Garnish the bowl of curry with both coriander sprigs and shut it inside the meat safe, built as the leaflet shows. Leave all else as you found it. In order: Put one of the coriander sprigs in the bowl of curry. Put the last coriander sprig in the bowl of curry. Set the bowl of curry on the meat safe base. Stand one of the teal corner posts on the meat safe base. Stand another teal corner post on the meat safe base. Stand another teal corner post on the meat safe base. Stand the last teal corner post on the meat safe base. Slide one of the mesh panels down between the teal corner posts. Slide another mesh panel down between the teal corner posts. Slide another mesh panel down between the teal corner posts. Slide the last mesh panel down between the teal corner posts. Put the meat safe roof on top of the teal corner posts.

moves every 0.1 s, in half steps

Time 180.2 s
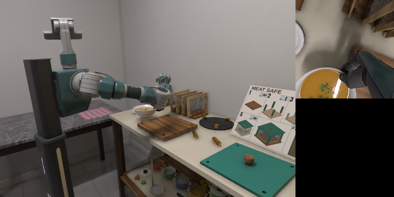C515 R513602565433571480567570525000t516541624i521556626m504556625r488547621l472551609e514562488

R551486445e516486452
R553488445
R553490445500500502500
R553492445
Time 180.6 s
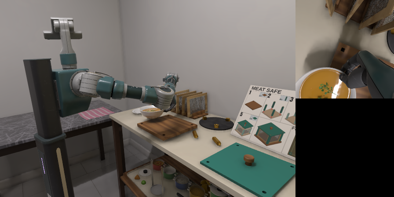C515 R525600553433572481567570526000t516541624i521556626m504556625r488547621l472551609e517560478

R551492443
R551494445500500504500
R550494447
R548496450
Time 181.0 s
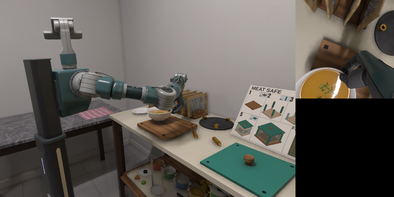C515 R536600542432571481566570527000t516541624i521556626m504556625r488547621l472551609e519558469

R542498456
R535500463
R526504472500500502500
R516508479
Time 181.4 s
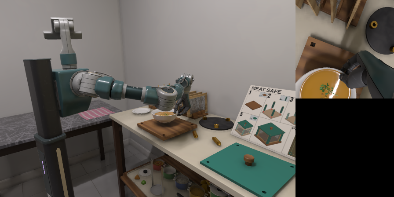C515 R543601534433572481567570527000t516541624i521556626m504556625r488547621l472551609e519558465

R509510487
R503510494
R500510498
R498508500
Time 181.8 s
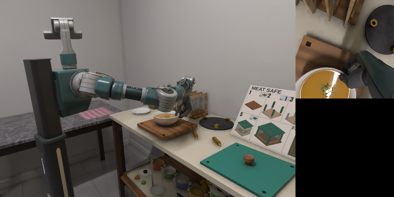C515 R544605533433572481567570527000t516541624i521556626m504556625r488547621l472551609e519559464

R496502500
R496498500e500492500
Re500494502
hold
